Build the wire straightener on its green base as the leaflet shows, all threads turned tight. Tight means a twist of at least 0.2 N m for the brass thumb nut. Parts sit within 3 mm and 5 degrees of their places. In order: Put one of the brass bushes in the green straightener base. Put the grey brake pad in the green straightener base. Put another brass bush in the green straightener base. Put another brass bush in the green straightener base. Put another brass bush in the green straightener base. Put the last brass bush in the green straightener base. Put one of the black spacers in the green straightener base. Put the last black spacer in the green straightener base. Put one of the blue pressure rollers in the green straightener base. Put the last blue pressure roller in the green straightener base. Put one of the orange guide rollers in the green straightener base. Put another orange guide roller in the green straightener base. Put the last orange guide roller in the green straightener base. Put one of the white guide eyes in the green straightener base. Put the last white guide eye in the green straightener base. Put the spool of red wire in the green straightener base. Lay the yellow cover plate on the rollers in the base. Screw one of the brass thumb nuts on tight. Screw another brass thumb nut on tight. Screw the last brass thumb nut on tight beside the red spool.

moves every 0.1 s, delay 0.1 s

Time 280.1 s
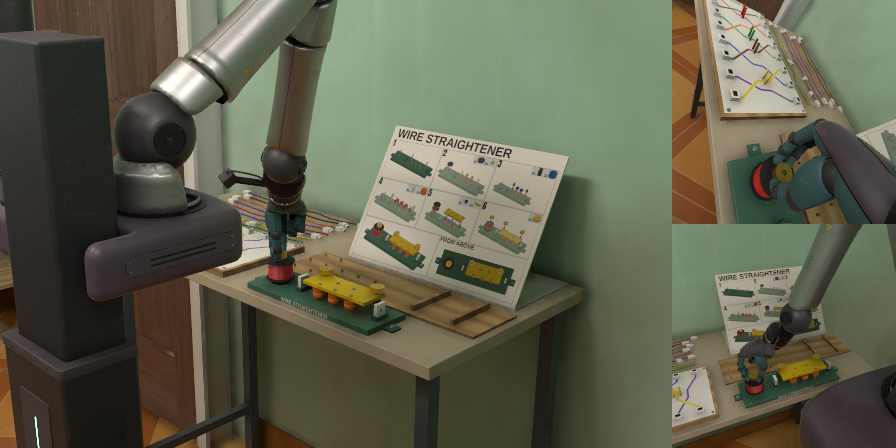C518 R472647654499600500496500600017t516531624i524561625m506565626r490543556l478542551e491513597

Rt500507498
Rt499505499m500496499
Rt500502499i500500499m500499499
Rt500499500i500502500m500502500
Rt500497500i500504500m500504500
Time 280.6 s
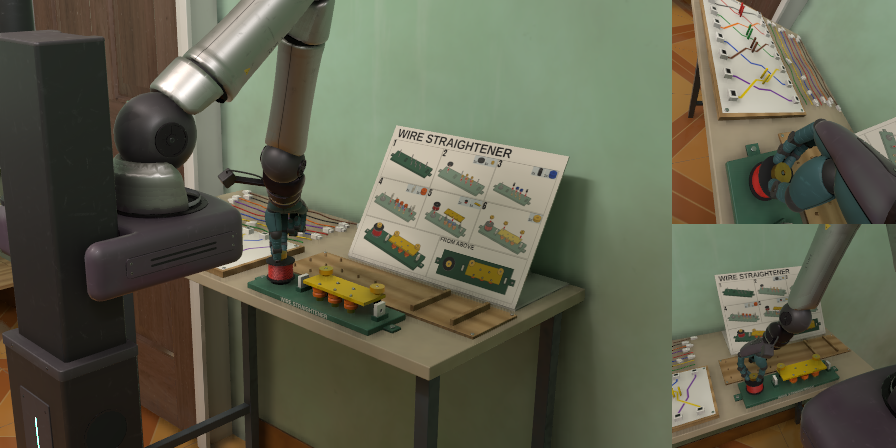C518 R472646654500600500496500600020t517529625i524562625m506565626r490543556l478542551e491513597

Rt499494500i500507500m500507500r500500501l500500501
Rt499490499i500509500m500507499r500498503l501498503
Rt499493499r500497504l501497504
Rt499497500r500497504l500499504
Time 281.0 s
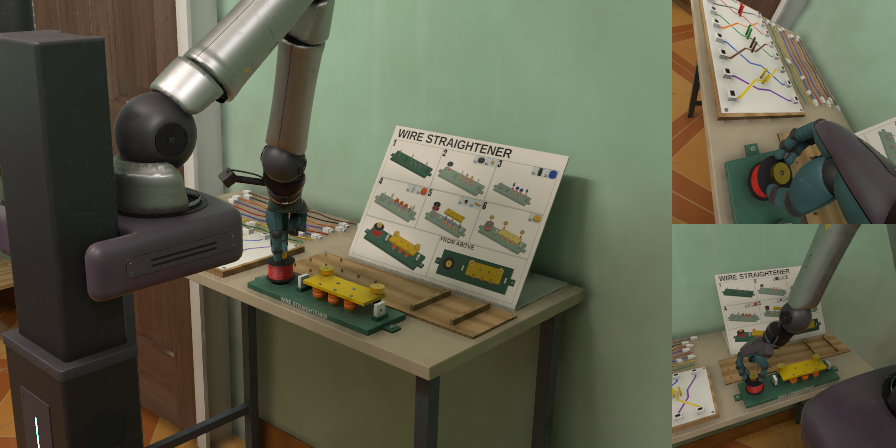C518 R472646654500600500496500600037t516520624i524572625m506573625r490541559l478540554e491513597

Ri500502500r500499506l500500503
Rl500500503
R499500498500494500500
R498500498500477500500r500500502l501500502
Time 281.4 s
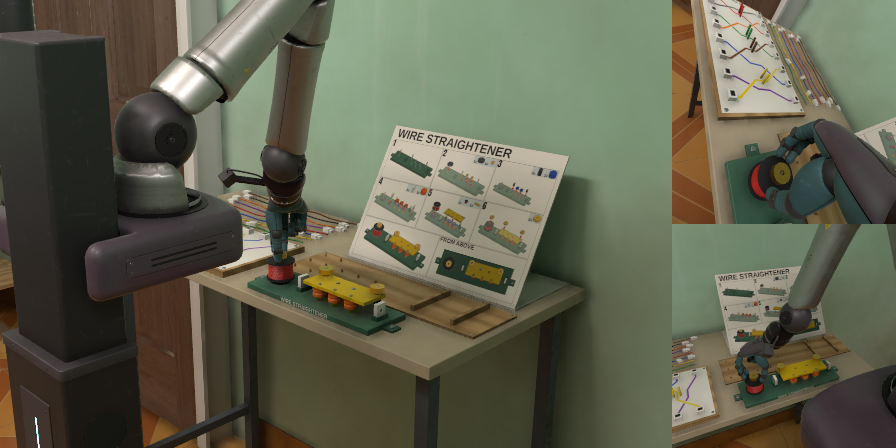C518 R472646654500600500495500600038t515520624i524573625m506574625r490540565l478540558e491513597

R498500498500459500500
R501500499500445500500l501500501e583578417
R505498499501439499500
R508496500502435499500
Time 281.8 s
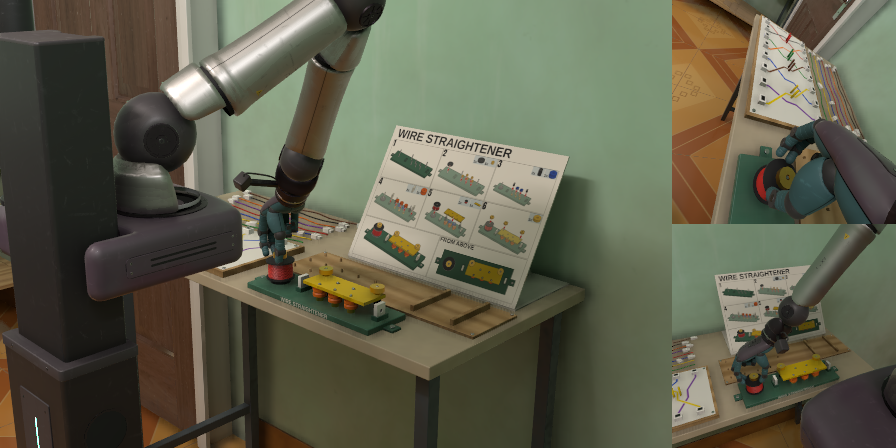C518 R470647654500600498447502585038t515519625i524573625m506573624r490540566l479540559e513531578

R507496500502431500500
R505497500501427501500
R502498499500425501500
R500498499500424502500
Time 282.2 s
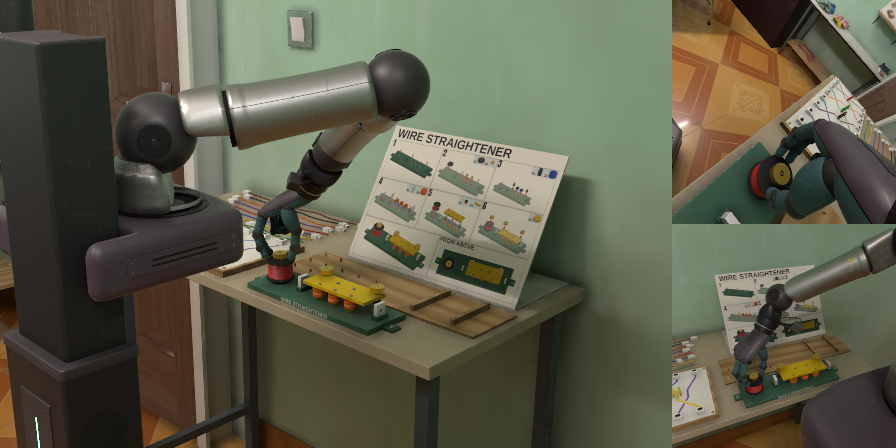C518 R472647654502600500403502524038t515520625i524573625m506574625r490540566l479540559e522558574

R499498500500424502500
R499499500499424501500
R498499500499424500500
R498499500499423500500
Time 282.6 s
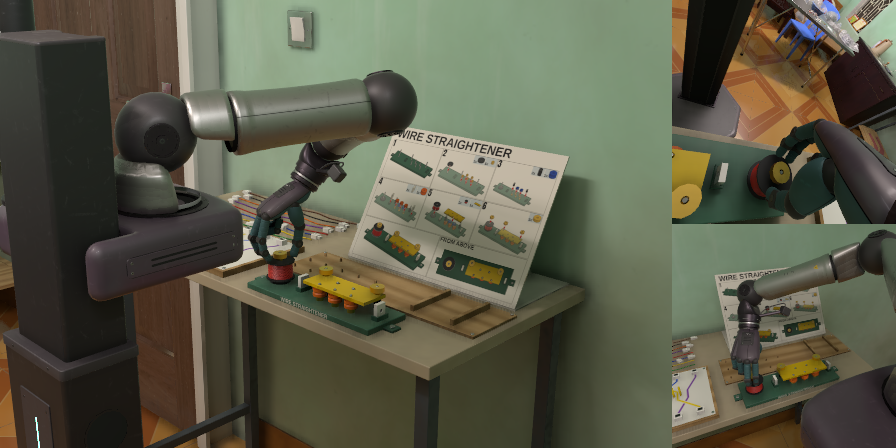C518 R472647654500600501417501445038t515520625i524573625m506574625r490540566l479540559e517564593

R498498500499423500500
R499498500499423499500
R499498500499424499500
R499498499499424499500e471473535
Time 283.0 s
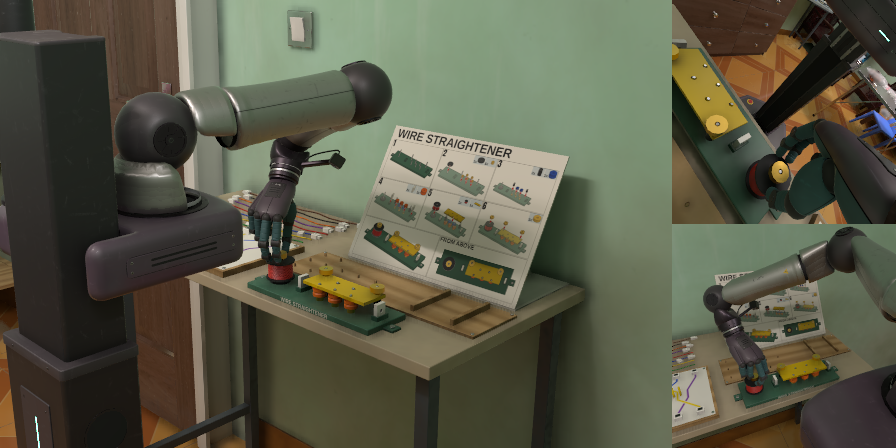C518 R472647654500600501485501401038t515520625i524573625m506574625r490540566l479540559e508561609

R499498499499424499500
R500499499499424499500
R500499499499424499500
R500499499500424499500
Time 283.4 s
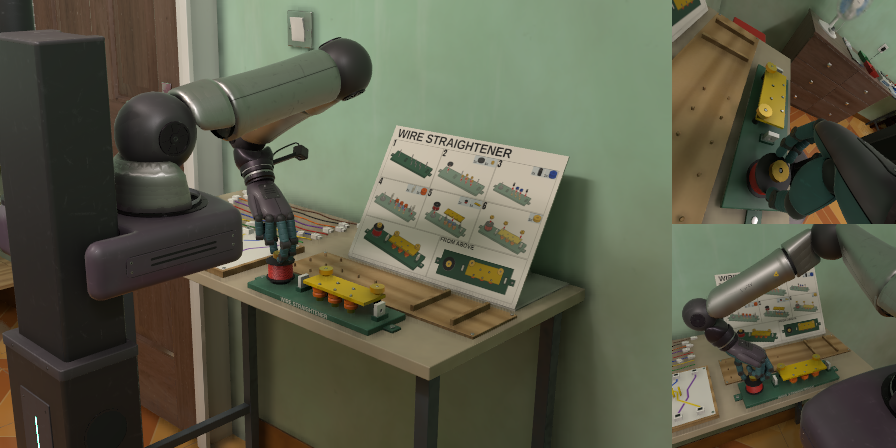C518 R472647654500600501563501422038t515520625i524573625m506574625r490540566l479540559e501551615

R499498499500424499500e499473491
R499498499500424500500
R499499499500425499500
R499499499500425499500
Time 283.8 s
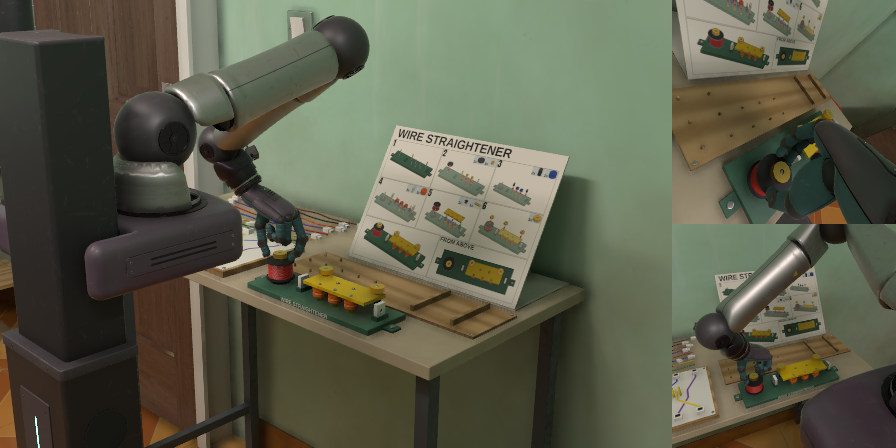C518 R472646655499600501600501494038t515520625i524573625m506574625r490540566l479540559e501542611

R499499498500425499500e515471459
R498498498500424500500
R498499497500424500500
R499499497500424500500e514473443
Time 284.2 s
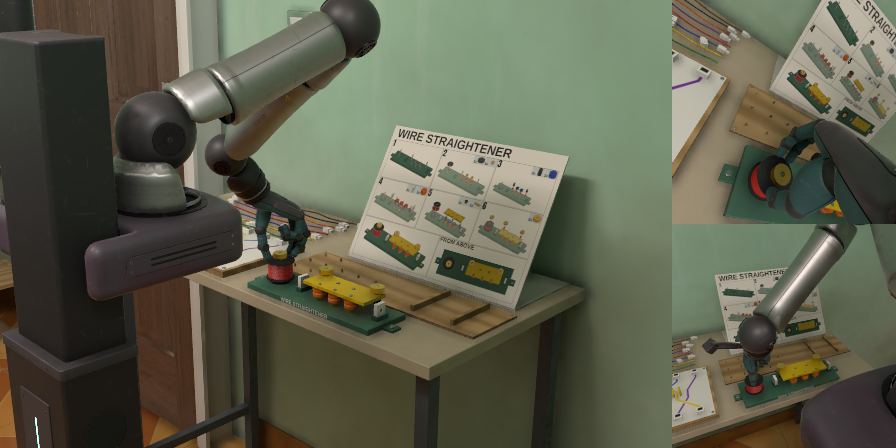C518 R472646655500600500572500570038t515520625i524573625m506574625r490540566l479540559e506533597

R499499497500424500500
R500499497501424500500
R501499497501424500500
R502499497501424500500
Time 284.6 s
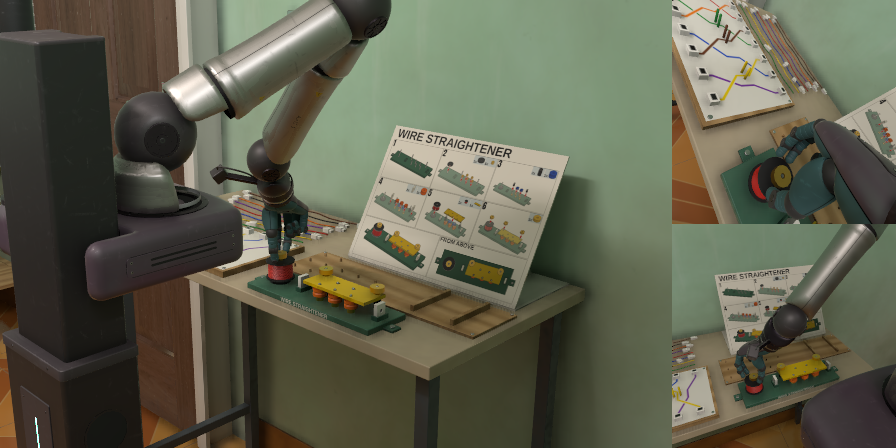C518 R471646655500600500497500600038t515520625i524574625m506574625r490540566l479540559e508525584

R502499496500425500500e501501498
R503499497500425500500e501509511
R503499498499425501500
R503499499499425501500
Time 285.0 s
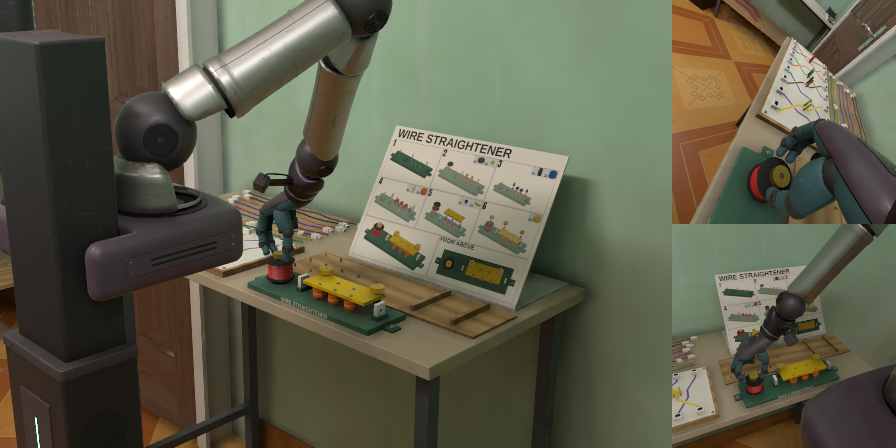C518 R471646654501600500418500557038t515520625i524573625m506574625r490540566l479540559e508526585

R503499499499425501500
R503499499499425500500
R503499500499425500500
R502499501499425500500
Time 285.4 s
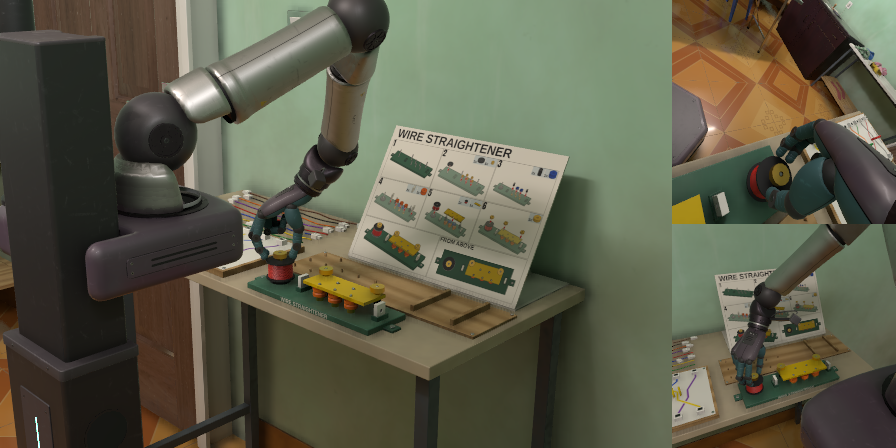C518 R472646654501600501401501488038t515520625i524573625m506574625r490540566l479540559e507534597

R501499502499425500500
R500499502499425500500
R500498502499425500500
R500498502499425500500
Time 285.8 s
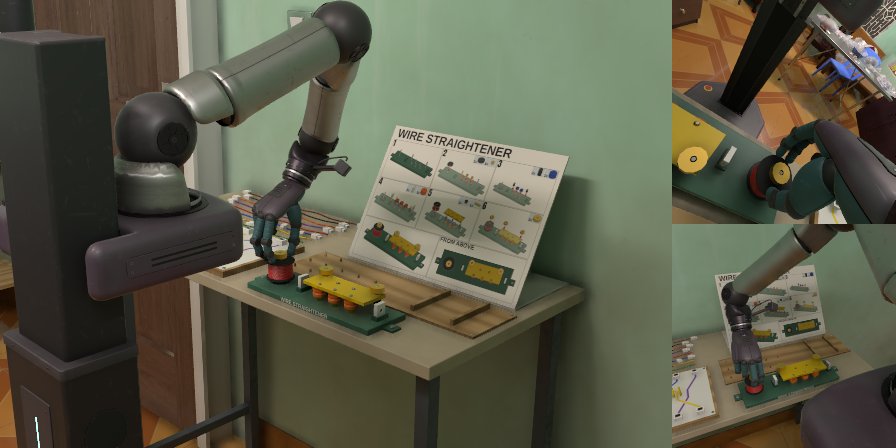C518 R472647654500600501442501418038t515520625i524574625m506574625r490540566l479540559e499539612

R500498502499425500500
R499499502499437500500
R499499501500459499500
hold
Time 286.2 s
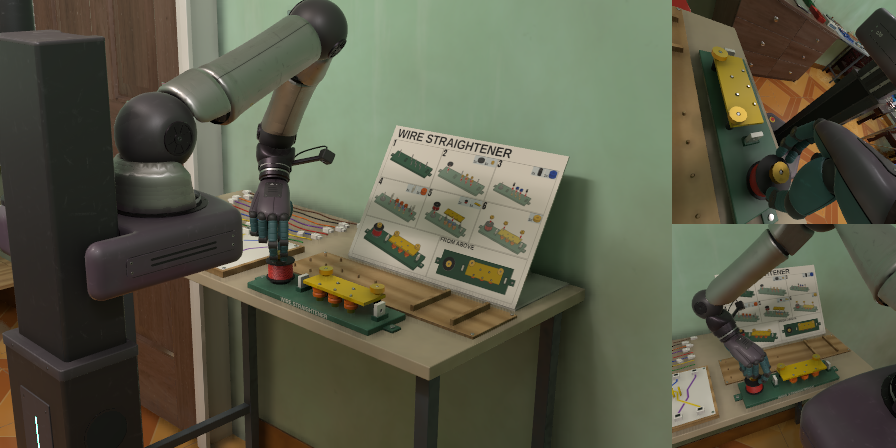C518 R472646654500600500509500400038t515520625i524573625m506574625r490540566l479540559e490538620

hold
R500499500500498500500
hold
hold
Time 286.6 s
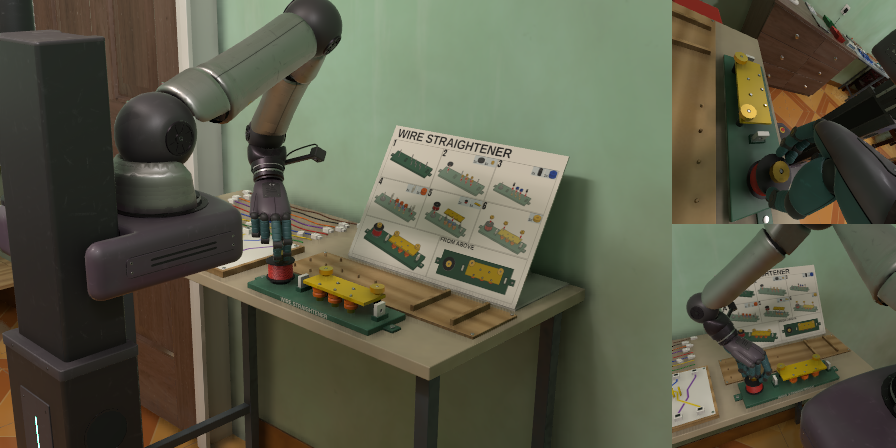C518 R472646655500600500516500401038t515520625i524574625m506574625r490540566l479540559e490537620

R499499499500500500500
Rt500506500i500496500m500496500
hold
Rt500505500i500496500m500496500
Rt500505500i500496500m500496500
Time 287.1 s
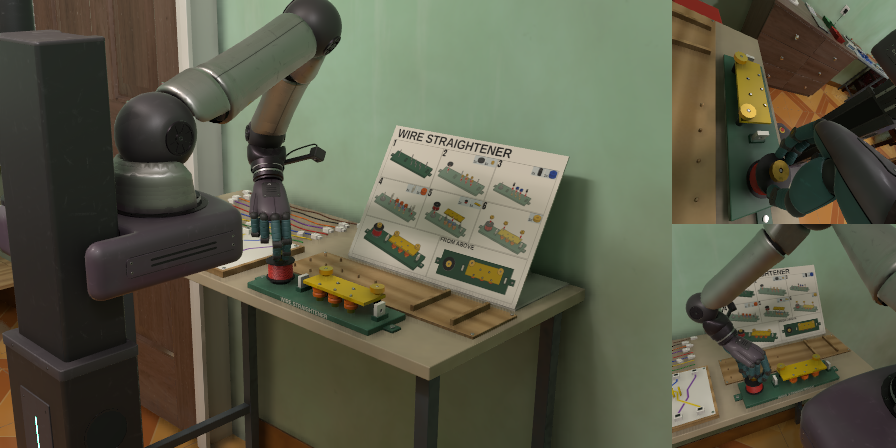C518 R472646655500600500516500401030t515525625i524570625m506570625r490540566l479540559e489537620

Rt500504500i500496500m500496500
Rt500505500i500496500m500496500
Rt500504500i500496500m500496500
Rt500499500i500495500m500496500
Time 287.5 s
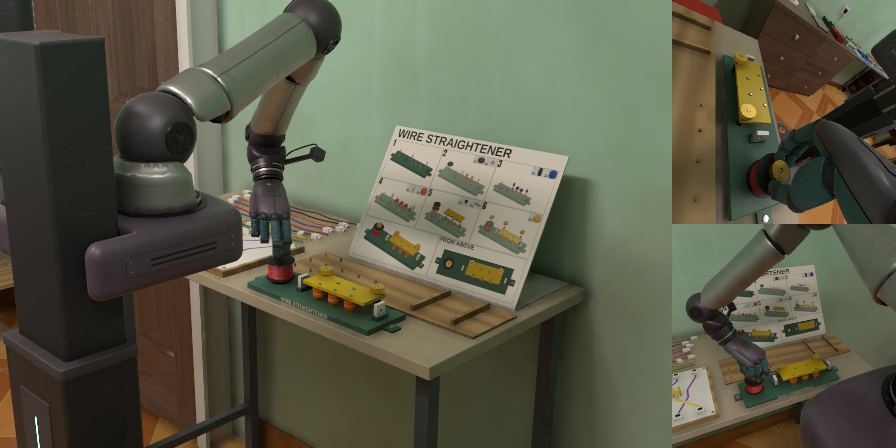C518 R472646655500600500516500401021t515529625i524565626m506565626r490540566l479540559e489537620

Rt500506498i499498499m500498499
Rt501518494i498494498m500494497r500501498l500500498
Rt503528490i498489496m500489495r500500497
Rt503528489i498487496m500488495r500500497l501500497
R500499498500512500500i498486496m499487495r500500497
R501499498500533500500t502523491i498488496m499488495r500500497l501501498
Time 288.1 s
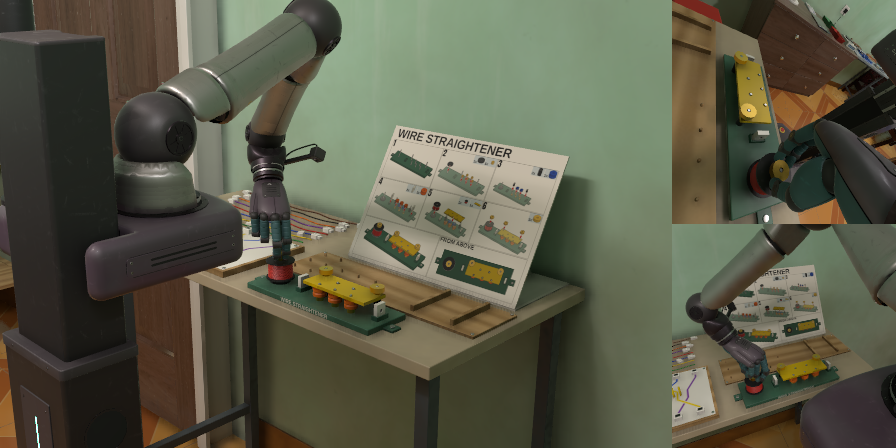C518 R472646655500600500515500401018t516532624i524565625m506565625r490540563l479540556e490537620

R501500498501553500500t501518494i499491497m500491496r500500497l500500498
R501500498501565500500m500491497r500500497l500500498
R500499498500570500500l500500498
R500499498500572501500t502522492i498491497m499490496r500501497l500501498
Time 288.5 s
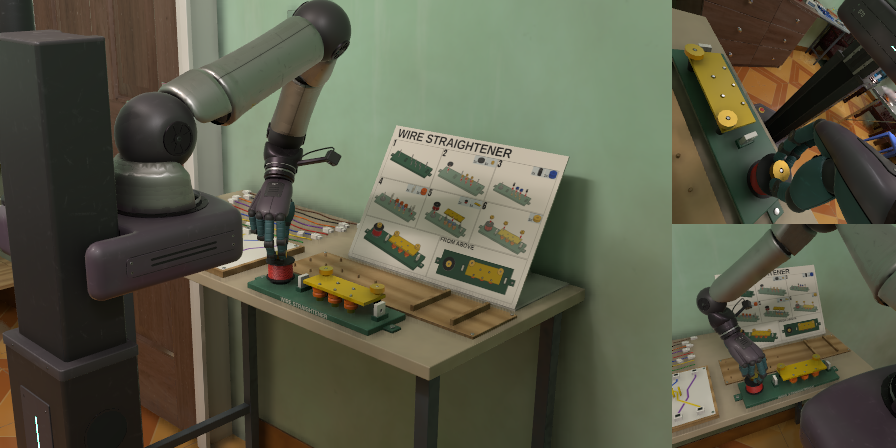C518 R473646655501600500462501408018t515531624i524563625m506564625r490540560l479540554e497539614

R500499498500572501500t503525491i498490497m500488495l500501498
R500499498500573501500t503528489i498488496
R500499498500573501500m500487495r500501499l500501499
R499499498501573501500
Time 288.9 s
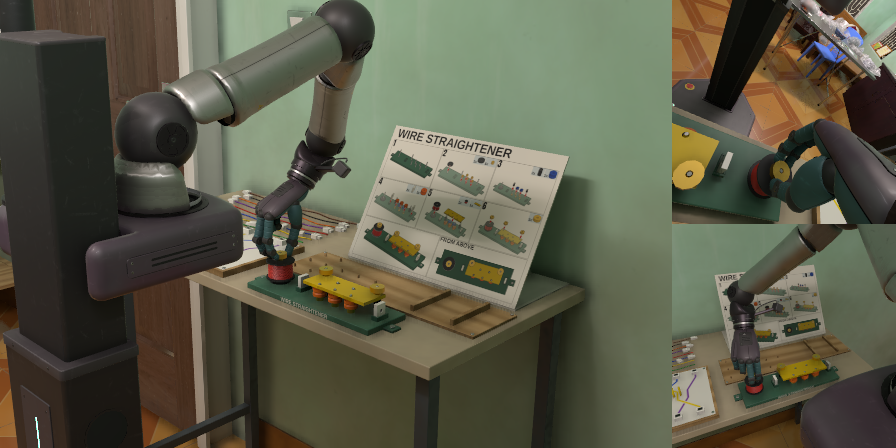C518 R473646654501600500407500463017t515531624i524563625m507564625r490541557l478541552e505536601

R499499498501573500500t504527489r499502499
R499499498501572500500
R499499498500572500500
R499499498500572500500
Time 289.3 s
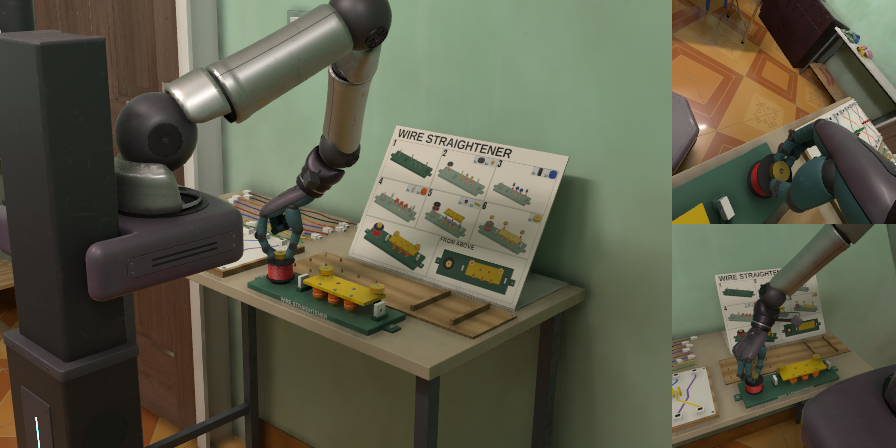C518 R473646654500600500413500549017t514531624i524563625m507564625r490542556l478542551e509528587

R499499499500573500500
R498499499501573500500
R498499499501573499500e502502497
R498499499500572499500t505529489i498490497m499488495
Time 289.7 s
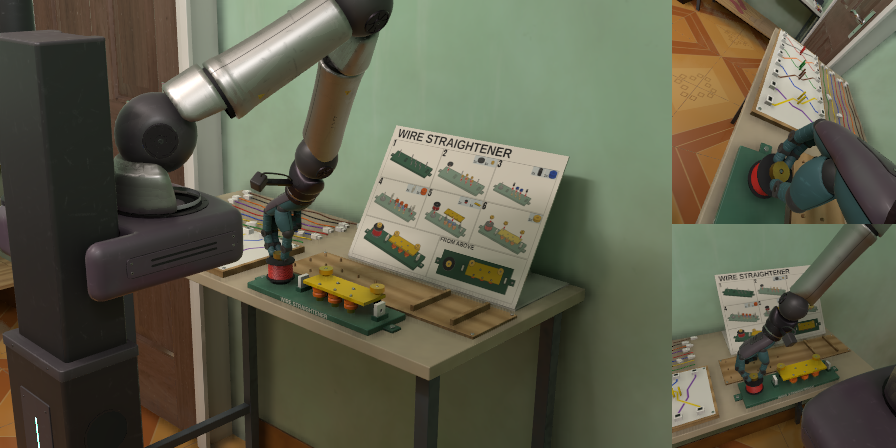C518 R472646654499600500465500594017t514530624i524562624m507563625r490542556l478542551e508525581

R499499498500572499500
R499499498500572499500e498522539
R499499499500572499500
R498499499499572499500e489529555
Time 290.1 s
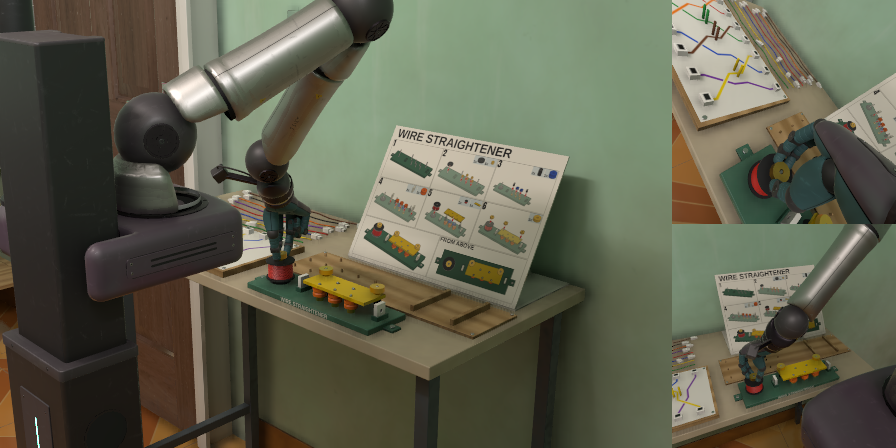C518 R472646654498600500543501590017t515530624i524562625m506563625r490542556l478542551e508530590

R498499499499572498500
R498499500499572498500
R498499500499572498500e484532546
R498499500499572499500
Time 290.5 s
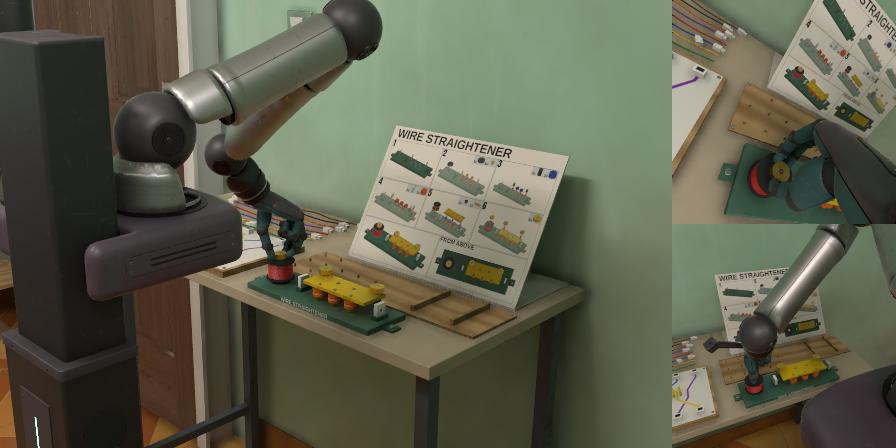C518 R472647654499600501595501533017t516530624i524562625m506563625r490542556l478542551e503539607

R499499500499572499500
R499499500499572500500e494532522
R499499500499573500500
R499499500500573500500
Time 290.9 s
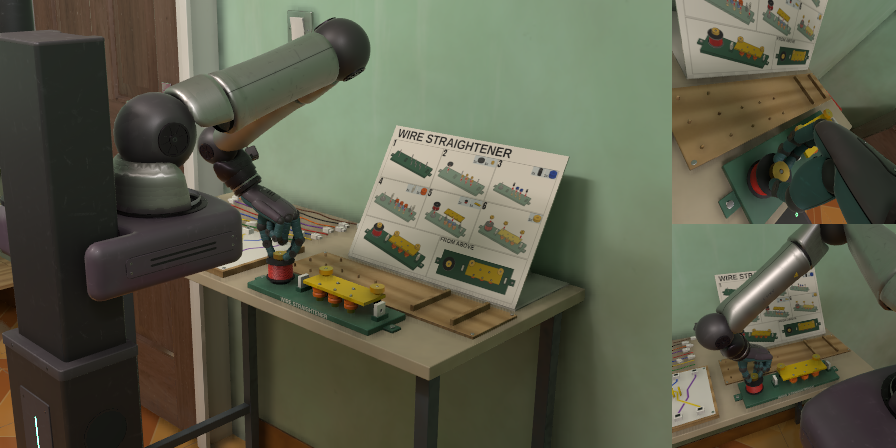C518 R472647654500600501590500455017t516531624i524562625m506564625r490542556l478542551e501549614

R499499500500573500500
R500499500500572500500e511525493
R500499499500572500500
R500500499500572500500t502524491i498491497m499489495r500501499
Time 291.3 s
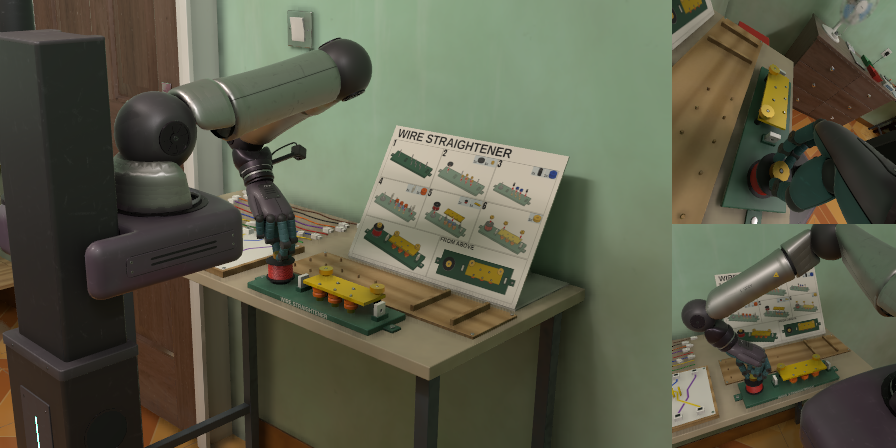C518 R472647654500600501530501405017t516531624i524563625m506564625r490542556l478542551e504557613

R500499499500573501500t502520493i498492498m499491496
R500499499500573501500
R500499498500573501500t502519494i499493498
R500499498500572501500t502521493i499492497e528507448
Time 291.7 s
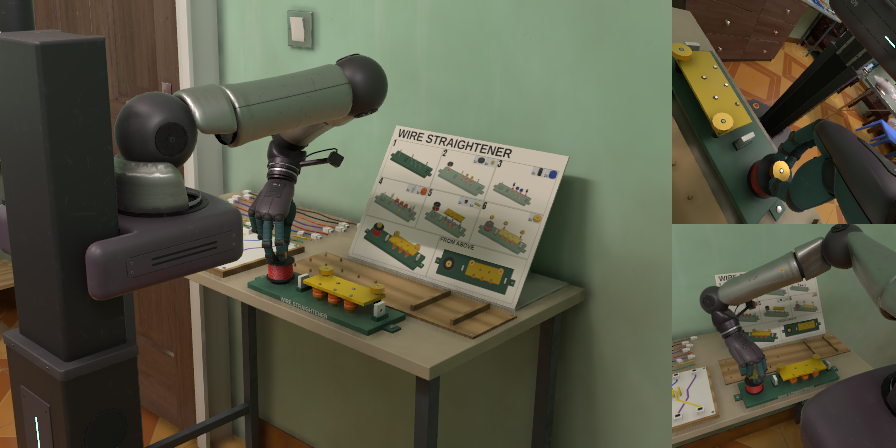C518 R473647654501600500453501412018t516531624i524564625m505564625r490543556l478542551e511560603

R500499498500569501500t502523492i499490497m500489496
R500499499500563501500t502521492i499493497m500491496
R500499499500555501500t504524491i498492497m500489495
R499499499500547500500t506526490i498491497m500487494
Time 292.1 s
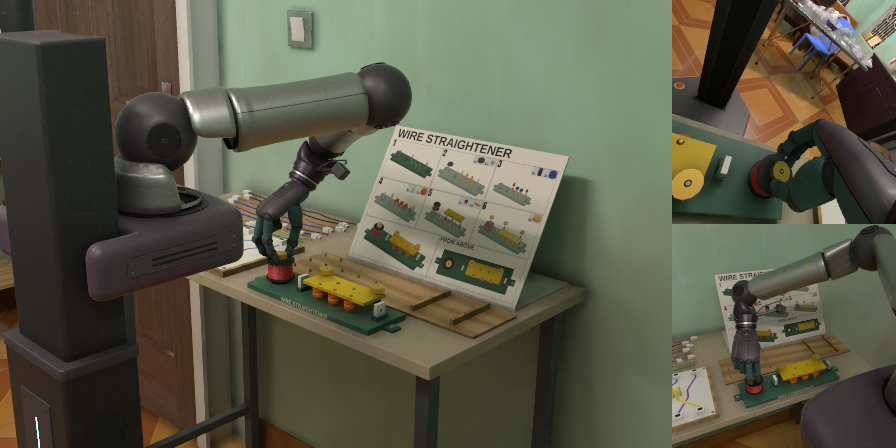C518 R473647654500600500404500473017t512532624i525562624m506565625r490543556l478542551e519560587

R499499499500541500500t508527490i497490497
R499499499500537500500t509526490m500486494
R499499499501529501500t510527490
R499499500501518500500
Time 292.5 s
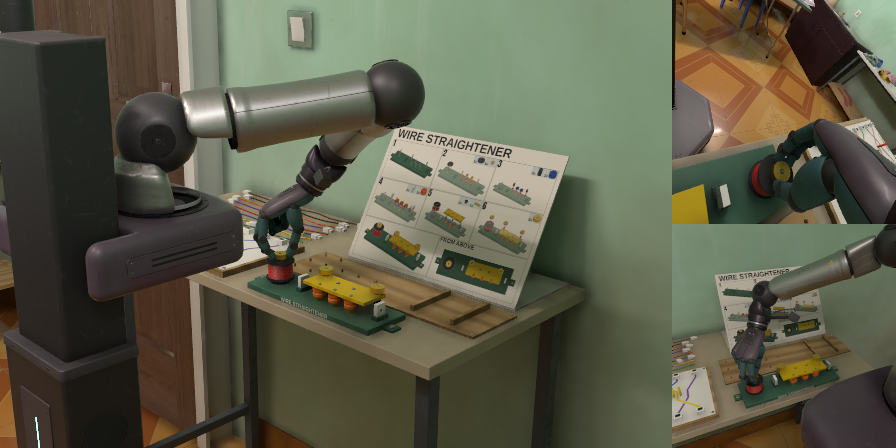C518 R473647654500600499401500511016t510532624i524562625m506565625r490543556l478542551e521557577

R499499500501509500500t511527489m499486494
hold
Rt512527489
hold
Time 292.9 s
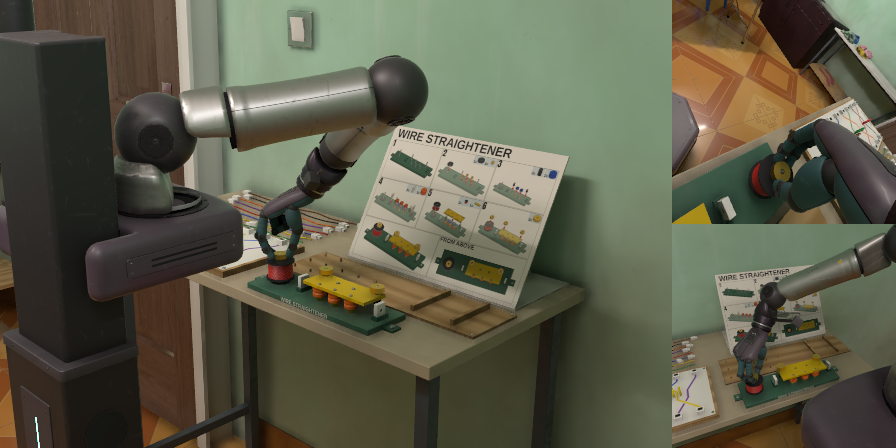C518 R473647654500600500402500522016t511532624i524562625m506565625r490543556l478542551e521556575

hold
R499499500500513500500t512527489i497490496
R499499500500523500500
R499499500500523500500
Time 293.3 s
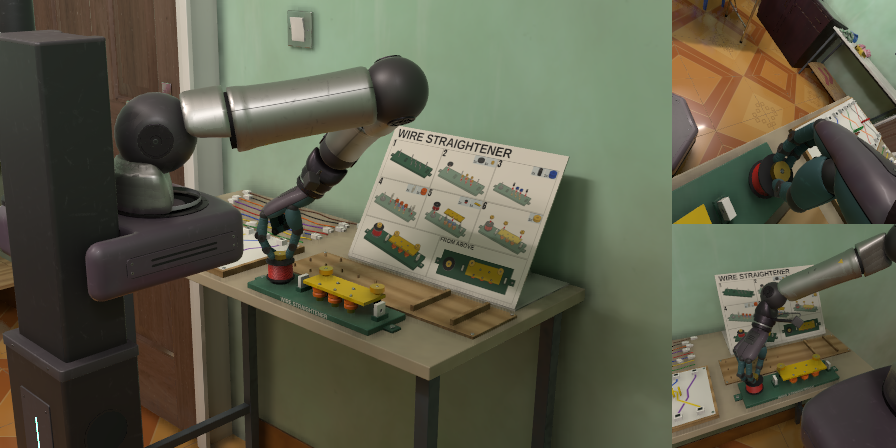C518 R473647654500600500405500532016t512532624i524562625m506565625r490543556l478542551e521555573

hold
Rt512527489
hold
hold
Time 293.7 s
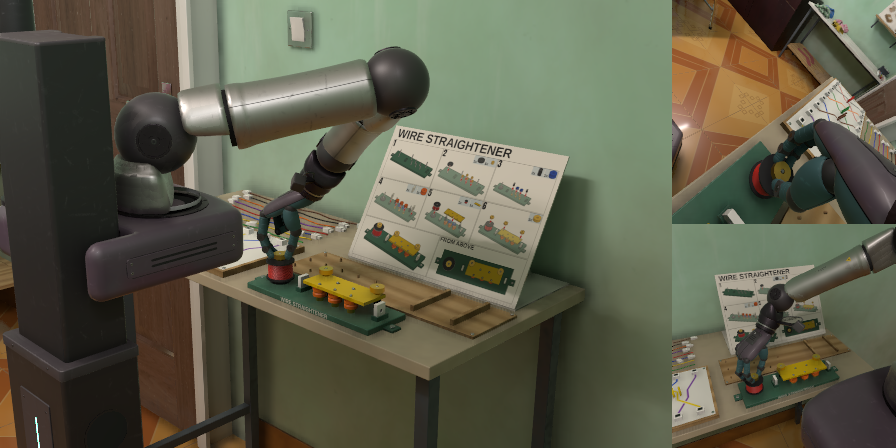C518 R473647653500600499410500543016t513532624i524562624m506565625r490543556l478542551e521553571

hold
R499499500500513499500
R499499500500524499500t513528489
R499499500501523500500
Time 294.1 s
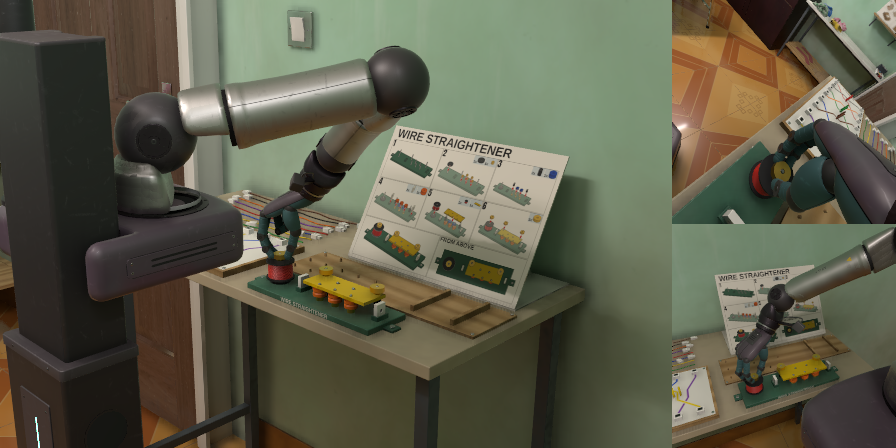C518 R473647653500600499412500548016t513532624i524562624m506565625r490543556l478542551e521550570

R499499500501515500500
hold
R500499501
hold
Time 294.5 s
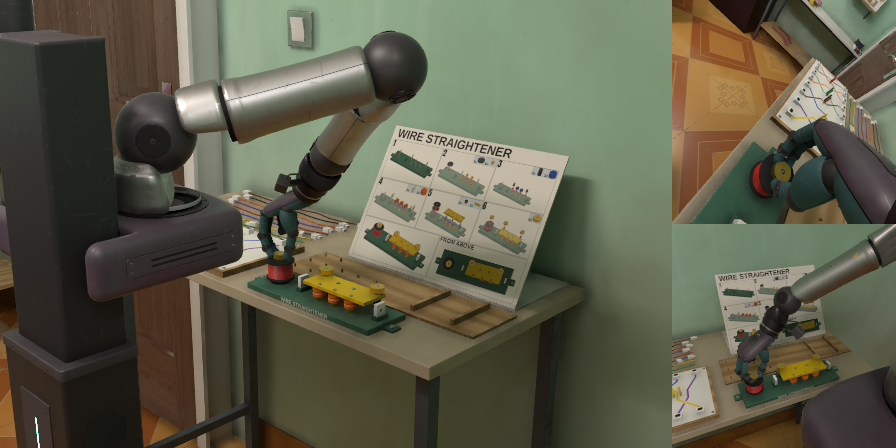C518 R472647653500600500421500562017t513531624i524562624m506565625r490543556l478542551e520547569

hold
R499499501500514500500
R499499501500524500500t514528488
R499499501500524500500
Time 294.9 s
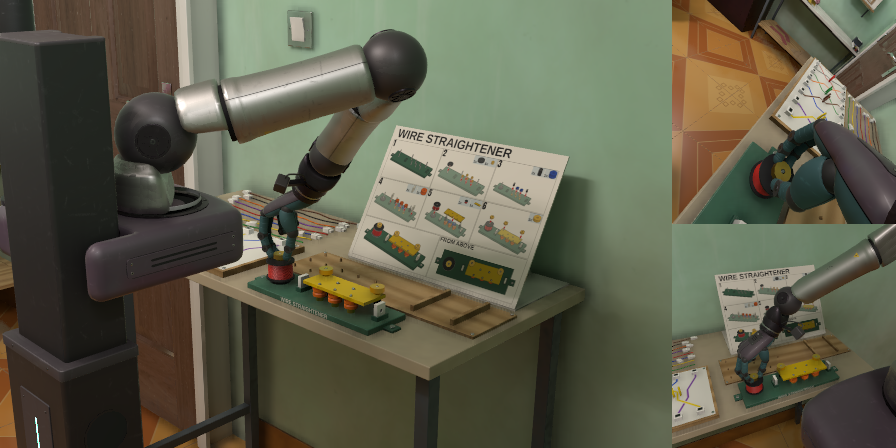C518 R472647653500600500426500567017t514531624i524562624m506565625r490543556l478542551e519543570

Rt505525489i498490497m499483492
R504498501t491512495m500487495
Rt490506498
Rt491506498i499492498
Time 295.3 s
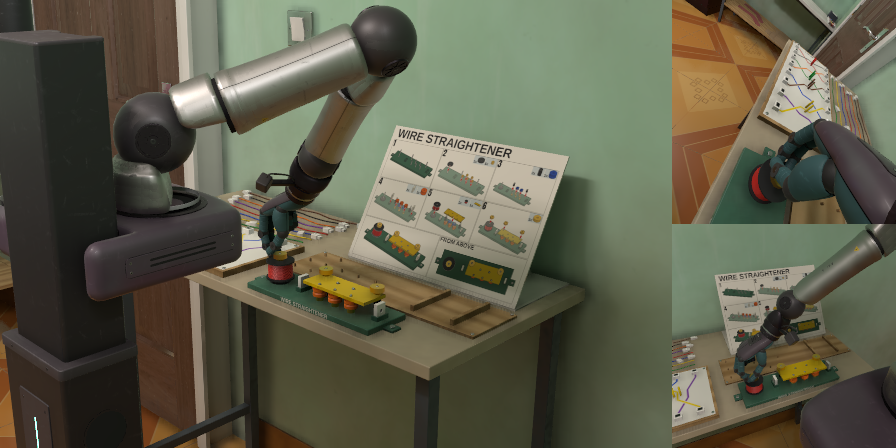C518 R471647654499600500438500579000t528552617i523558623m505560623r490543556l478542551e517538572

Rt491507497i499490497m500489496
Rt493506498i499490497
Rt493497502i500497499m500495498r500499502l500499501
Rt490478506i501510501m500508500r500498506l501499502
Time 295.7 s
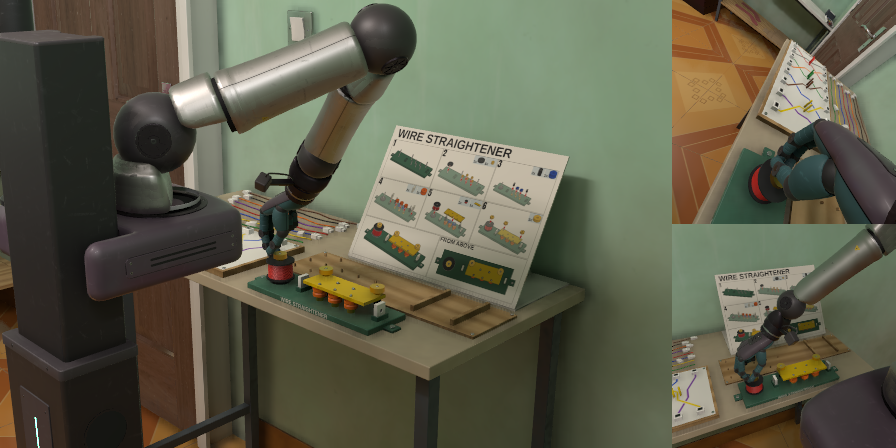C518 R471646654499600500439499579000t528552617i523558624m506560624r490543556l478542551e517537572

Rt488466507i501516501m500517501r500499506l501498507
Rt487461507i501517501m500517501r500499508
Rt485459505r500499505
Rt484463502m500503500l500499502
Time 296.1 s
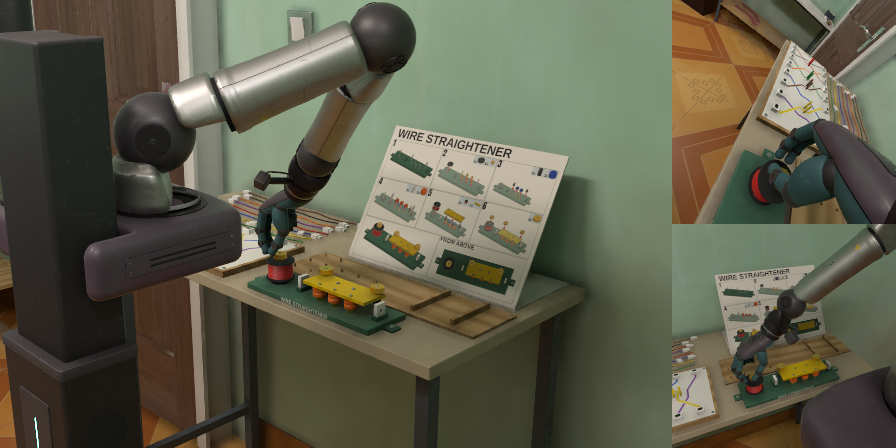C518 R472646654499600500439500579034t521526624i524575626m506577625r490541564l479540558e517537572

Rt495491500l500500501
Rt502505501r500500501l500500501
R499495499t504511501
R499491499
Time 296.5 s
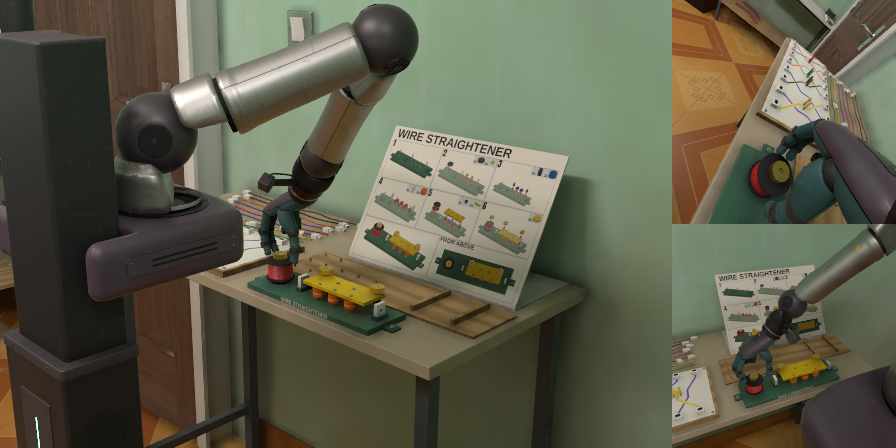C518 R473646654499600500439500579052t513510624i524577626m506578625r490540566l478539559e517537572

R499484499500499499500
R498479497500497499500
R495469490500489500500
R491459481500478500500
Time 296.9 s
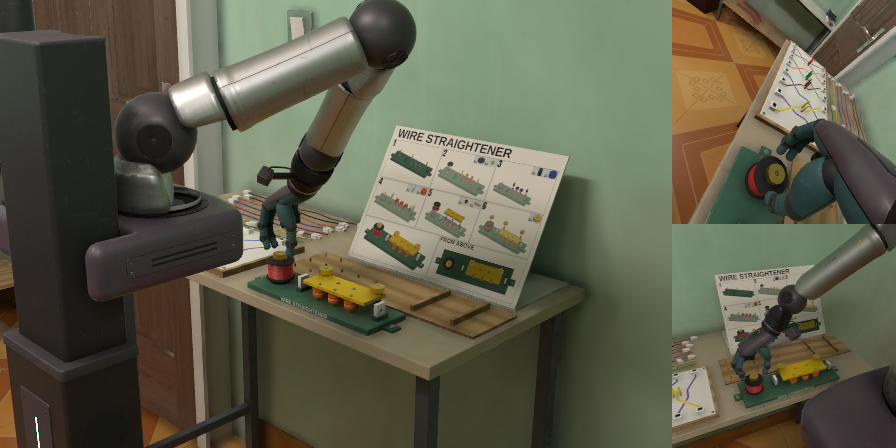C518 R472641654500600500437500578047t514515625i524577626m506578625r490540566l478539559e516534569

R486448472500466500500
R484443466500458500500
R485450467500460500500
R488463473500467501500
